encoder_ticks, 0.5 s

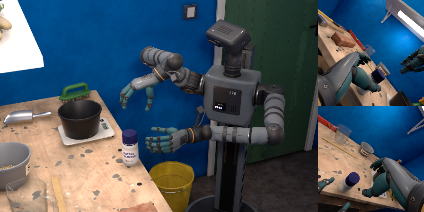R joints 137 33 -108 85 74 -109 89, 502 -251 1110, 15 -21 -97, 57 -78 26, 75, tips 15 2 124, 21 91 125, 4 92 126, -13 92 121, -27 93 108. L joints 84 16 -93 98 162 43 6, 518 -181 1013, 21 -98 1, -97 -21 -11, 86, tips 15 4 124, 21 -97 125, 4 -97 125, -12 -98 122, -28 -98 106. Torso joints 595. Camera 1789 399 1868, -81 -35 -47, -39 92 0
3610,2420,816,3017,2888,812,3056,75,15,2,124,21,91,125,4,92,126,-13,92,121,-27,93,108,3001,2228,988,3168,3891,2533,2117,86,15,4,124,21,-97,125,4,-97,125,-12,-98,122,-28,-98,106,595

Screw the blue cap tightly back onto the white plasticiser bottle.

done
